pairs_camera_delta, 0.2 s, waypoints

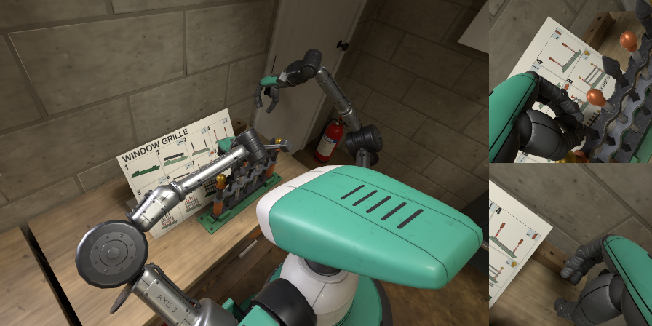R 68 -194 888, -16 69 70, -72 -57 40, 25, tips 15 27 125, 23 67 125, 6 67 125, -10 40 66, -22 39 60. L -32 7 786, -19 64 74, 24 76 -60, 6, tips 15 -35 124, 24 -54 125, 7 -57 125, -9 -41 58, -20 -38 57. Base. Camera 815, 15 -69 -71

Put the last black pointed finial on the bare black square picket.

R: position x=+0 y=+0 z=+0 grip=-1 thumb thumb_x=+0 thumb_y=+0 thumb_z=+0 index index_x=+0 index_y=+0 index_z=+0 middle middle_x=+0 middle_y=+0 middle_z=+0 ring ring_x=+0 ring_y=+0 ring_z=-1 little little_x=+0 little_y=+0 little_z=-1 | L: position x=+0 y=+1 z=+2 grip=-6 thumb thumb_x=+3 thumb_y=-20 thumb_z=-7 index index_x=-3 index_y=+11 index_z=-5 middle middle_x=-1 middle_y=+10 middle_z=-5 ring ring_x=+0 ring_y=+0 ring_z=-1 little little_x=+1 little_y=+0 little_z=+0 | base forward=+0 left=+0 turn_left=+0.0
